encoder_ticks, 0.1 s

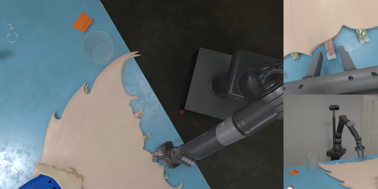R joints 49 25 13 109 -29 24 38, 523 -400 52, 26 -33 -91, -79 -61 0, 43. Camera 332 -535 1145, -6 -2 -100, -26 97 -1
2601,2337,2195,3291,1717,2321,2486,43

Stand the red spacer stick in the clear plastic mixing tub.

2599,2339,2192,3292,1715,2318,2488,43
